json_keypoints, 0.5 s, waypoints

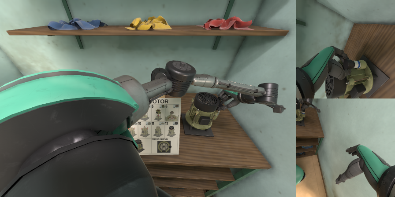R 259 -376 481, 0 0 -100, 99 14 0, 96, tips 15 -12 123, 21 106 124, 4 106 125, -13 107 122, -28 104 102. L 613 216 181, -22 37 -90, -81 -58 -4, 28, tips 15 -24 124, 24 -69 126, 6 -67 125, -10 -43 56, -22 -41 51. Base. Head 57 39. Camera 50 71 586, 42 65 -63, 84 -55 -1
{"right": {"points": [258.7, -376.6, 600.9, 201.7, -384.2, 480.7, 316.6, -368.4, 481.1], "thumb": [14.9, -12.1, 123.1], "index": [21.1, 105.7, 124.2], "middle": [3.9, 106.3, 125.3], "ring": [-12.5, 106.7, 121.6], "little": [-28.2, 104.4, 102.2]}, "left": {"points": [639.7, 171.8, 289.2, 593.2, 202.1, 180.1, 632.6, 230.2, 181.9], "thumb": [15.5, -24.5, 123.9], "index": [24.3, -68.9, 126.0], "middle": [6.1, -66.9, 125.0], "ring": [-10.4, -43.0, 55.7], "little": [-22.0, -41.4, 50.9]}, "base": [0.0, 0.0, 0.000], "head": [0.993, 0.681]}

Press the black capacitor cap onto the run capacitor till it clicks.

{"left": {"points": [637.8, 175.3, 277.1, 598.3, 209.3, 167.7, 625.2, 228.6, 169.0], "thumb": [17.7, -46.6, 117.1], "index": [22.2, -54.7, 121.9], "middle": [6.0, -59.3, 122.4], "ring": [-10.7, -42.6, 55.7], "little": [-21.2, -40.6, 51.6]}, "head": [0.992, 0.681]}
